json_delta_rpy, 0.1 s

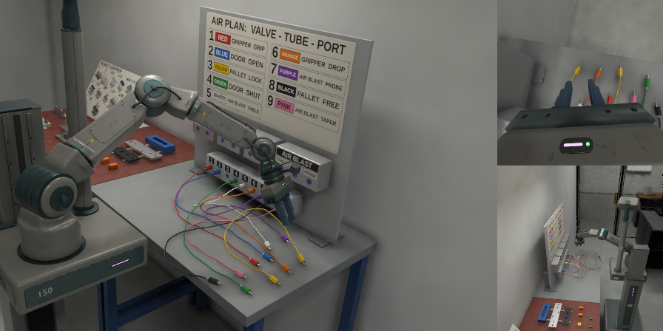R 351 589 985, 47 12 -87, 26 -97 0, 31. Base. Camera 1134 -387 1686, -65 65 -40, 68 73 8

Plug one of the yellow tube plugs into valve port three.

{"arm": {"position": {"x": 8.7, "y": 4.8, "z": -11.1}, "rotation": {"roll": 0.0, "pitch": -0.2, "yaw": -3.6}}}
